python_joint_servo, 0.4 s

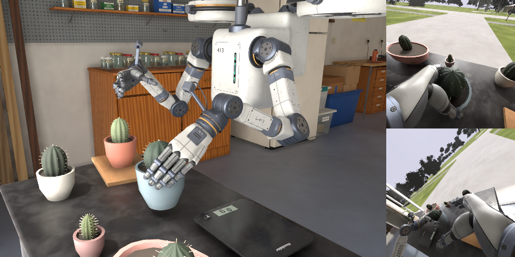R joints 11 20 6 124 -106 69 -130, 424 -63 269, -3 97 -23, 100 2 -1, 96, tips 15 -12 123, 21 106 124, 4 106 125, -13 107 122, -28 104 102. L joints 16 33 1 101 35 -64 55, 544 267 116, 36 -52 -77, -82 -57 1, 96, tips 13 7 123, 21 -119 115, 3 -116 119, -13 -114 117, -28 -110 98. Torso joints 489. Camera 930 913 420, -58 -77 -26, -80 60 1
right.servo_j([0.194, 0.354, 0.106, 2.166, -1.843, 1.198, -2.264])
right.gripper.move(0.096)
right.move_thumb(0.015, -0.012, 0.123)
right.move_index(0.021, 0.106, 0.124)
right.move_middle(0.004, 0.106, 0.125)
right.move_ring(-0.013, 0.107, 0.122)
right.move_little(-0.028, 0.104, 0.102)
left.servo_j([0.273, 0.581, 0.012, 1.769, 0.609, -1.116, 0.959])
left.gripper.move(0.096)
left.move_thumb(0.013, 0.007, 0.123)
left.move_index(0.021, -0.119, 0.115)
left.move_middle(0.003, -0.116, 0.119)
left.move_ring(-0.013, -0.114, 0.117)
left.move_little(-0.028, -0.110, 0.098)
torso.move(0.489)

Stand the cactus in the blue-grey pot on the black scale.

right.servo_j([0.190, 0.354, 0.108, 2.168, -1.841, 1.197, -2.266])
left.servo_j([0.273, 0.591, 0.020, 1.782, 0.617, -1.124, 0.960])
left.gripper.move(0.094)
left.move_thumb(0.015, -0.028, 0.125)
left.move_index(0.021, -0.100, 0.122)
left.move_middle(0.005, -0.102, 0.122)
left.move_ring(-0.012, -0.107, 0.119)
left.move_little(-0.028, -0.112, 0.098)
